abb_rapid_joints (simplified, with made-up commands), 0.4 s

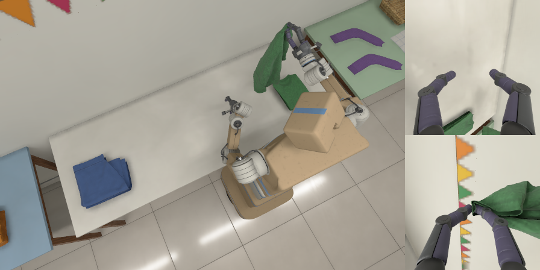R joints 79 10 -35 130 -26 -105 -119, 461 -139 697, 97 0 23, 23 0 -97, 0, tips 0 -7 147, 0 8 148. L joints 22 -2 -28 117 -23 -110 -131, 436 117 207, 53 0 -85, 85 1 53, 66, tips 0 41 146, 0 -41 147. Torso joints 568. Base. Camera -77 506 1512, 30 -12 -94, -43 -90 -2
T_ROB_R: MoveAbsJ [78.5,9.7,-35.1,130.1,-26.3,-105.3,-118.7], v10, fine, tool0;
T_ROB_R: g_MoveTo 0.0;
T_ROB_R: Set_thumb [0.0,-6.9,147.1];
T_ROB_R: Set_index [0.0,8.3,147.7];
T_ROB_L: MoveAbsJ [22.0,-2.4,-28.4,116.6,-22.6,-109.5,-130.5], v10, fine, tool0;
T_ROB_L: g_MoveTo 65.8;
T_ROB_L: Set_thumb [0.0,41.5,146.2];
T_ROB_L: Set_index [0.0,-41.0,146.6];
Set_torso [567.6];
Set_base [0.0,0.0,0.0];

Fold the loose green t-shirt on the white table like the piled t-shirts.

T_ROB_R: MoveAbsJ [81.0,9.5,-34.0,128.3,-26.6,-103.9,-119.2], v60, fine, tool0;
T_ROB_R: Set_thumb [0.0,20.6,130.4];
T_ROB_R: Set_index [0.0,-30.1,122.2];
T_ROB_L: MoveAbsJ [22.0,-2.4,-28.4,116.6,-22.6,-109.5,-130.6], v10, fine, tool0;
T_ROB_L: g_MoveTo 66.0;
T_ROB_L: Set_thumb [0.0,41.7,146.3];
T_ROB_L: Set_index [0.0,-41.5,146.4];
Set_base [0.1,0.3,0.0];
